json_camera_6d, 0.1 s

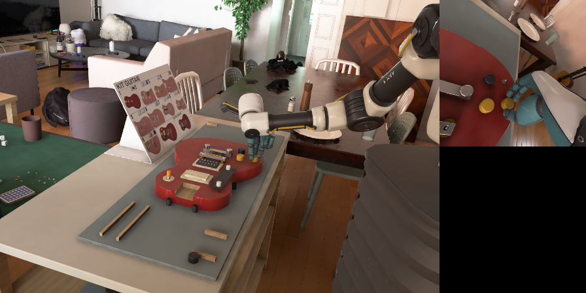R 119 28 1289, -8 91 40, 53 -30 79, 22, tips 15 29 125, 24 67 126, 6 65 125, -10 42 59, -22 41 54. Base. Camera 604, 9 -91 -40
{"arm": {"position": [0.119, 0.028, 1.289], "rotation": [-0.842, -0.280, 0.460, 0.532, -0.298, 0.793], "gripper": 0.022, "thumb": [0.015, 0.029, 0.125], "index": [0.024, 0.067, 0.126], "middle": [0.006, 0.065, 0.125], "ring": [-0.010, 0.042, 0.059], "little": [-0.022, 0.041, 0.054]}, "base": [0.000, 0.000, 0.000]}

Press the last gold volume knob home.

{"arm": {"position": [0.120, 0.025, 1.287], "rotation": [-0.843, -0.278, 0.461, 0.532, -0.297, 0.793], "gripper": 0.035, "thumb": [0.015, 0.021, 0.125], "index": [0.024, 0.074, 0.126], "middle": [0.006, 0.073, 0.125], "ring": [-0.010, 0.042, 0.061], "little": [-0.022, 0.040, 0.056]}, "base": [0.000, 0.000, 0.000]}
